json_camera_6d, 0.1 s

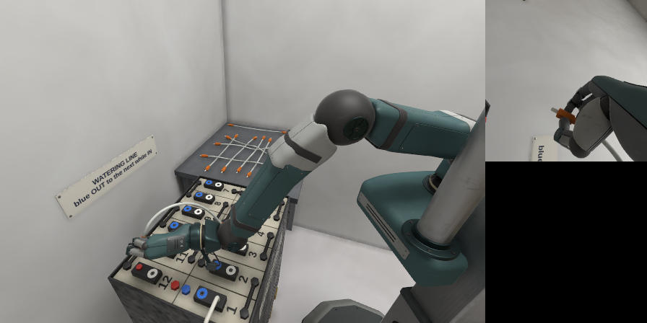R -258 199 567, -85 5 53, -53 -3 -85, 1, tips 17 35 105, 19 58 107, 6 45 63. Base. Camera 1479, -1 -84 -54
{"arm": {"position": [-0.258, 0.199, 0.567], "rotation": [0.026, 0.999, -0.048, -0.528, -0.027, -0.849], "gripper": 0.001, "thumb": [0.017, 0.035, 0.105], "index": [0.019, 0.058, 0.107], "middle": [0.006, 0.045, 0.063]}, "base": [0.000, 0.000, 0.000]}

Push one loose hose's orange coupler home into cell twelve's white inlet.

{"arm": {"position": [-0.255, 0.230, 0.591], "rotation": [0.096, 0.995, 0.015, -0.564, 0.067, -0.823], "gripper": 0.000, "thumb": [0.021, 0.056, 0.090], "index": [0.024, 0.036, 0.090], "middle": [0.006, 0.045, 0.063]}, "base": [0.000, 0.000, 0.000]}
